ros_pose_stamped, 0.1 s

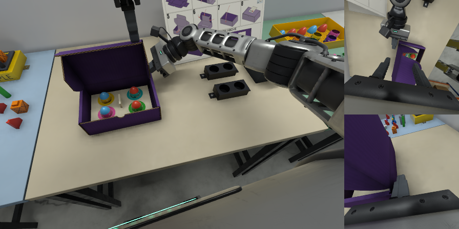R 556 -45 52, 4 84 -54, 100 -5 0, 0. L 513 -46 247, 1 0 -100, -100 4 -1, 60. Base. Head -17 57. Camera 107 -21 477, 52 -16 -84, -30 -96 0
right_pose: {position: {x: 0.5561, y: -0.0449, z: 0.0522}, orientation: {x: -0.635, y: -0.607, z: -0.346, w: 0.329}}
right_gripper: {position: 0.0000}
left_pose: {position: {x: 0.5127, y: -0.0459, z: 0.2469}, orientation: {x: -0.692, y: 0.722, z: -0.004, w: 0.001}}
left_gripper: {position: 0.0605}
base: {forward: 0.0000, left: 0.0000, turn_left: 0.000}
head: {pan: -0.300, tilt: 1.000}

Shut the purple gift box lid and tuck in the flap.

right_pose: {position: {x: 0.5510, y: -0.0413, z: 0.0512}, orientation: {x: -0.635, y: -0.607, z: -0.346, w: 0.330}}
left_pose: {position: {x: 0.4911, y: -0.0444, z: 0.2279}, orientation: {x: -0.692, y: 0.722, z: -0.004, w: 0.001}}
